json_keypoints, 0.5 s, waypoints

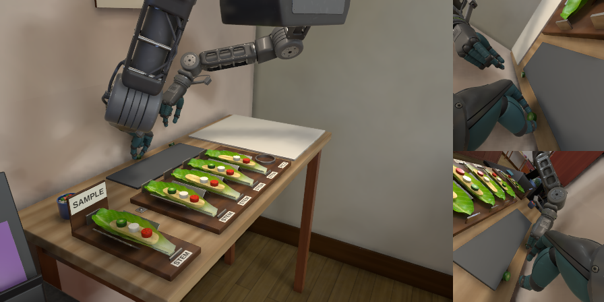R 497 -104 100, 18 3 -98, -14 99 1, 20, tips 15 22 124, 15 72 125, 6 43 74, -10 40 66. L 501 46 15, 34 5 -94, -15 99 -1, 9, tips 15 -30 124, 15 -63 126, 6 -44 70, -10 -40 62. Base. Camera -430 745 479, 57 -73 -37, -78 -62 2
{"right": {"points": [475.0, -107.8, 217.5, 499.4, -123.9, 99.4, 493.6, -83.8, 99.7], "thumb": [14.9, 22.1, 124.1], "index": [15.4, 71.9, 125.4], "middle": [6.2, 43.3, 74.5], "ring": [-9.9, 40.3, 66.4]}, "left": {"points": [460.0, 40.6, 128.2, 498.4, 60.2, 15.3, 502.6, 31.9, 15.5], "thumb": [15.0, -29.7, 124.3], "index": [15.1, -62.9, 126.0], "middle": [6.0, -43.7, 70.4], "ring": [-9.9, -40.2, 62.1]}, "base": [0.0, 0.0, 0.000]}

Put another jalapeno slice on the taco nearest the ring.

{"right": {"points": [474.8, -107.6, 217.5, 499.2, -123.6, 99.3, 493.5, -83.7, 99.6], "thumb": [14.4, 21.7, 124.3], "index": [15.4, 71.8, 125.3], "middle": [6.2, 43.4, 74.7], "ring": [-9.9, 40.3, 66.5]}, "left": {"points": [459.8, 41.0, 144.5, 498.6, 56.9, 31.7, 501.6, 37.1, 31.7], "thumb": [15.0, -33.6, 123.4], "index": [16.1, -57.7, 124.0], "middle": [6.0, -43.8, 66.3], "ring": [-9.9, -41.3, 59.1]}, "base": [0.0, 0.1, 0.000]}
